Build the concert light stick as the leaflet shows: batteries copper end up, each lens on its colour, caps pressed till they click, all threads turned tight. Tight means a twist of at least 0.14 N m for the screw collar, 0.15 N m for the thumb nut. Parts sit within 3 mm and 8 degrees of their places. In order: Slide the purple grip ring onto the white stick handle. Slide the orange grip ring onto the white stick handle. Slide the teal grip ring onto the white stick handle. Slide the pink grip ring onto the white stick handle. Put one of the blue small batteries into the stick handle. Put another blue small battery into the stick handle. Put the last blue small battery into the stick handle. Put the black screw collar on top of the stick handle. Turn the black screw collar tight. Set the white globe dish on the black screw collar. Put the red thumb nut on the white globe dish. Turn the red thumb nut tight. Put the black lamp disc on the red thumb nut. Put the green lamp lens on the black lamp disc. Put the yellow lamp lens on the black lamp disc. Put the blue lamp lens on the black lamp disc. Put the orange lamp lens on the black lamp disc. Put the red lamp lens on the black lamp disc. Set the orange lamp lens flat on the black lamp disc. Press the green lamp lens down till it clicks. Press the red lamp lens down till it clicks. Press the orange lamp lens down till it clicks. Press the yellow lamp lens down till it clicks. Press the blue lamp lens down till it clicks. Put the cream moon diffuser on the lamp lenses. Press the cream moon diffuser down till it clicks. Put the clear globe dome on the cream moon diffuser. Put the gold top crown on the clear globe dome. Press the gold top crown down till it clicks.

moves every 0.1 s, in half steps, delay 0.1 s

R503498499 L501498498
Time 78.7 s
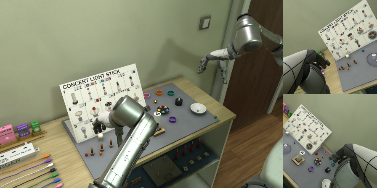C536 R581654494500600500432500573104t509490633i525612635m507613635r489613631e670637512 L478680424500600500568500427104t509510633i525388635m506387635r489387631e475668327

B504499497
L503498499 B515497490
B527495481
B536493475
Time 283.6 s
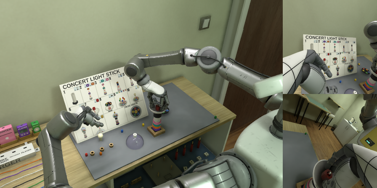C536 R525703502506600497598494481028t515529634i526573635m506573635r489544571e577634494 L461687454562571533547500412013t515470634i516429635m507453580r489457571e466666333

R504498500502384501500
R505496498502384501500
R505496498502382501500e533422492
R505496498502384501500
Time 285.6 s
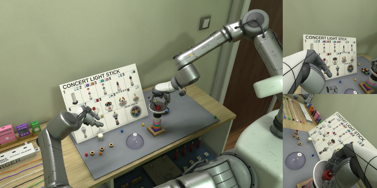C536 R526703501493600503405493531028t515529634i526573635m506573635r489543571e620601510 L461687454562571533547500412013t515470634i516429635m507453580r489457571e466666333

hold
hold
hold
R505498498t500503500i500497500m500497500
Rt501504500i500495500m500495500
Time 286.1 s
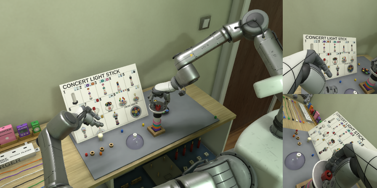C536 R526703502493600503405493531028t515529634i526573635m506573635r489543571e620602510 L461687454562571533547500412013t515470634i516429635m507453580r489457571e466666333

Rt501504500i500495500m500495500
R503500499498502499500t501504500i500495500m500495500
R503500499498514499500t500499500i499500500m500495500
R503500497500532500500t500501500i499499500m500499500
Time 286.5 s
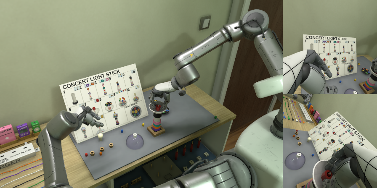C536 R526703502493600502405493532020t515532634i526568636m506568636r489543571e620602510 L461687454562571533547500412013t515470634i516429635m507453580r489457571e466666333

R503500497500562500500t501509498i499495499m500497498r500500499e450490469
R501500496500590500500t502517495i499491497m500494496r500500497
R500498496503602499500t502521493i499490496m500491495
R499498497503604499500t502519494m500492497r500500497
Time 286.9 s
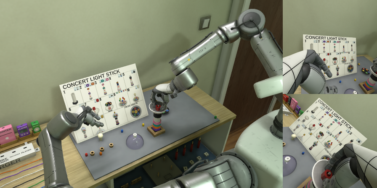C536 R526704502495600503428494569017t516533634i526568636m507566635r489544570e611599504 L461687454562571533547500412013t515470634i516429635m507453580r489457571e466666333

R500498500503606499500t502519494i498489497m499492497r500500497e405516442
R501498498503606499500t502519494r500500497
R501498498501606498500t502519494r500500497
R501498498501606498500t502519494r500501497
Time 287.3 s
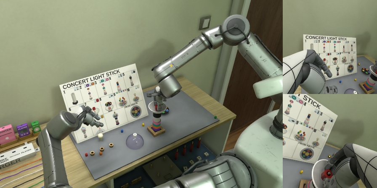C536 R526704502499600507498493600016t516534634i526568636m506566635r489544566e593602493 L461687454562571533547500412013t515470634i516429635m507453580r489457571e466666333

R500498500500604500500t502519494r500501497
R500498500500604500500t501519494r500501497
R502500501500606500500t501519494
R504500501500606500500t501519494r500501498e461578500
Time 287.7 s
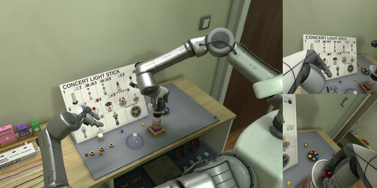C536 R525703502504600505569494572016t516534634i525568636m506566635r489545562e581614489 L461687454562571533547500412013t515470634i516429635m507453580r489457571e466666333

R504498501498604499500t501519494r500502499
R504498501498604499500t501519494
R504500501500604500500t501519494
R506500502500602500500t501519494
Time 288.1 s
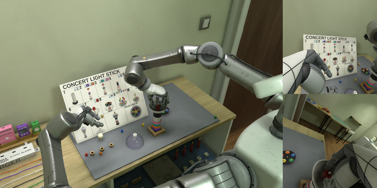C536 R525703502507600500600493501016t516534634i525568636m506566635r489547560e576630492 L461687454562571533547500412013t515470634i516429635m507453580r489457571e466666333

R506500502499602502500t501519494i498488496
R506500502499604502500t501519494
R508498501499606502500t501519494e564506562
R508498501499606502500t501519494
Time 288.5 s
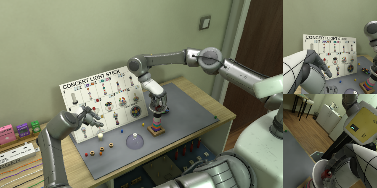C536 R525704502505600496572493431016t516534634i525568636m506566635r489547560e582639502 L461687454562571533547500412013t515470634i516429635m507453580r489457571e466666333

R508498501497606501500t501519494
R506498500497606503500t501519494
R507498499499606504500t501519494e612466553
R507498499499604504500t501519494
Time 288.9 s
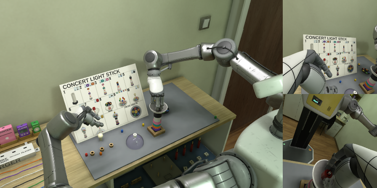C536 R526704502501600494501494400016t516534634i525568636m506565635r489547560e602635516 L461687454562571533547500412013t515470634i516429635m507453580r489457571e466666333

R505498498499604504500t501519494
R505498498500598504500t501519494
R505498498500562504500t500519494
R505498498499522502500t500519494
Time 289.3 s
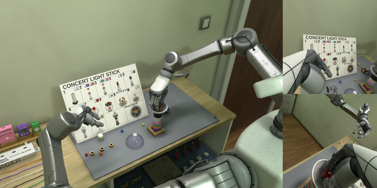C536 R526704502496600495432494427016t516534634i525568636m506565635r489547560e623625522 L461687454562571533547500412013t515470634i516429635m507453580r489457571e466666333

R503498499499504502500t500516495i499490497m501494498
Rt499513496i499491497m501496498
Rt499513496
Rt499513496m500495498
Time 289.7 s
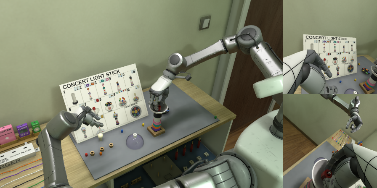C536 R526704502495600495425493434016t516534634i526568636m507566635r489547560e626623522 L461687454562571533547500412013t515470634i516429635m507453580r489457571e466666333

Rt500513496
Rt500513496
R501498498t500514496
Rt500514496
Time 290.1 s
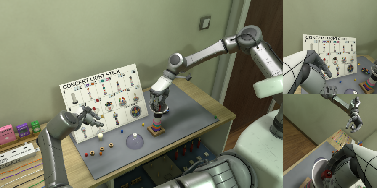C536 R526704502495600495425493434017t516533634i526567635m507566635r489547560e626623522 L461687454562571533547500412013t515470634i516429635m507453580r489457571e466666333

Rt500514496
Rt500514496
Rt500514496
Rt500507498i499496499m500498499
R504496500500498500500t500499500i500499500m500499500
Ri500501500m500501500
R503496499500496500500
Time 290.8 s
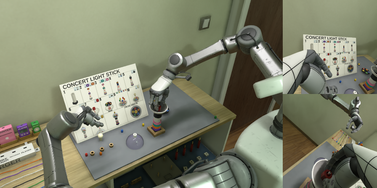C536 R526704502495600495425493434019t515532634i526568636m507566635r489547560e626623522 L461687454562571533547500412013t515470634i516429635m507453580r489457571e466666333

Rt500500499i500501500m500501500
R503496499500498500500t500499500i500501500m500501500
R503496499500472500500t499496500i500504500m500504500
R502498501502426501500
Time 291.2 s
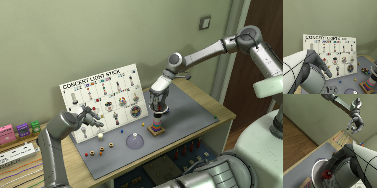C536 R526703502495600495428493431022t515531634i526570636m507568635r489547560e625623522 L461687454562571533547500412013t515470634i516429635m507453580r489457571e466666333

R499500502500394500500t500499500
R500500500500384500500e377550462
R501498498500384500500m500501500r500498503
R501496496501384498500r500497507
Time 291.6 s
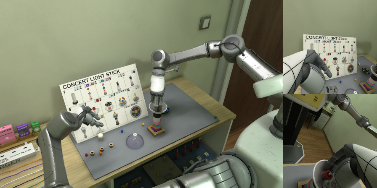C536 R526703502498600493497493400027t515529634i526573636m507571635r489547561e608633519 L461687454562571533547500412013t515470634i516429635m507453580r489457571e466666333

R501498496503384497500t500499500m500501500r500497507
R501498496503384499500r500499506
R501498496503384499500r500500504
R501496496503386497500e433480424
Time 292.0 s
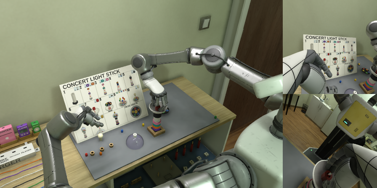C536 R526703502503600494574494433028t515528634i526573636m507572635r489543569e585639504 L461687454562571533547500412013t515470634i516429635m507453580r489457571e466666333

R503496497503384497500
R503496497503382499500r500500501
R505498498504384500500
R505496498504384500500
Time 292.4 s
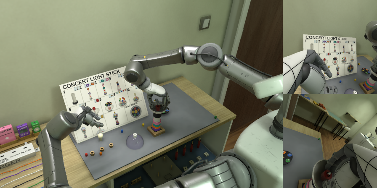C536 R525703501506600499599494513028t515528634i526573636m507572635r489544571e577630492 L461687454562571533547500412013t515470634i516429635m507453580r489457571e466666333

R504496500502382501500
R504496500502384501500e533424492
R505496498502384501500
R505496498502384501500
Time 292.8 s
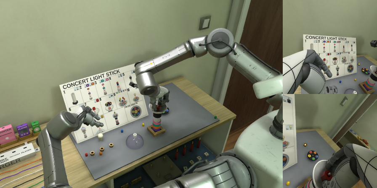C536 R526703502504600505554493584028t515528634i526573636m507572635r489544571e582613490 L461687454562571533547500412013t515470634i516429635m507453580r489457571e466666333

R505496498500384500500
R504496500500384500500e575460539
R504498500499386502500
R506498500499386502500
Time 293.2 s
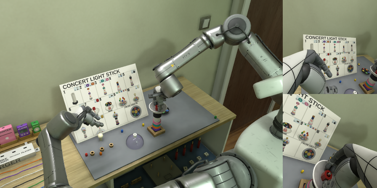C536 R526703501499600507470493595028t515528634i526573636m507572635r489544571e596601495 L461687454562571533547500412013t515470634i516429635m507453580r489457571e466666333

R506498500499390502500e596504562
R506498500497396501500
R506498500497410501500e558508532
R504496501499448504500
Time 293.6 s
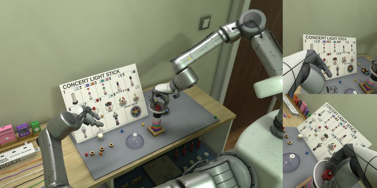C536 R526703501496600504411494545028t515528634i526573636m507573635r489544571e615601507 L461687454562571533547500412013t515470634i516429635m507453580r489457571e466666333

hold
hold
hold
R503502503i500498500m500499500
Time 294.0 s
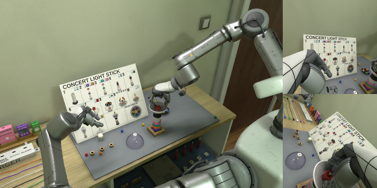C536 R526703501494600503405493531028t515528634i526573636m507573635r489544571e619600509 L461687454562571533547500412013t515470634i516429635m507453580r489457571e466666333

R503504503t500503501i500494500m500496500
Rt501504501i500493500m500495500
R503500499499502502500t501505500i500493500m500495500
R503500499500512500500t501506500m500495500
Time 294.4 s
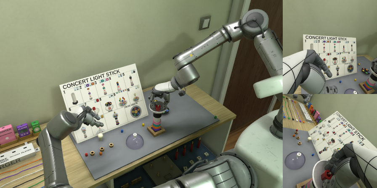C536 R526704502493600502405493532021t515531635i526568636m507569636r489544571e620601509 L461687454562571533547500412013t515470634i516429635m507453580r489457571e466666333

R503500497500530500500t500503499i499497499m500499499
R501500496500562500500t501511497i499494498m499496498r500500499e451492472
R501500498500590500500t502518494i498491496m499493496r500500497
R499498497500604500500t502522493i498490496m499490496e409496447
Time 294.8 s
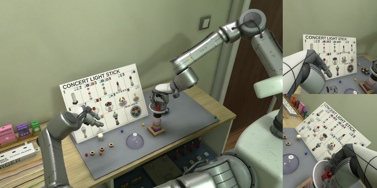C536 R526704502494600503421493561018t516532634i526566636m507567635r489544571e615600506 L461687454562571533547500412013t515470634i516429635m507453580r489457571e466666333

R501498498501606498500t502521493r500500497
R501498498503606499500t502520494i498489497r500500497
R501496498503606499500t501520494r500500497
R500498500501604498500t501520494r500500497e420540457
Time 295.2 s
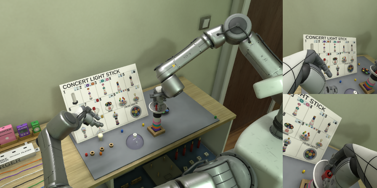C536 R526704502498600506488494599016t516533634i526565636m506566635r489544566e597601496 L461687454562571533547500412013t515470634i516429635m507453580r489457571e466666333

R500498500501606498500t501520493r500501497
R501498498501606498500t501520493r500501497
R502498501500606500500t501520493r500501497
R502498501500604500500t501520493r500501498
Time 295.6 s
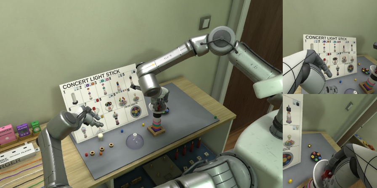C536 R525704502504600506562493578016t516534634i526565636m506566635r489545563e583610489 L461687454562571533547500412013t515470634i516429635m507453580r489457571e466666333

R502498501498604499500t501520493
R504498501498604499500t501520493r500502499
R504498501500604500500t501520493
R504500501500604500500t501520494
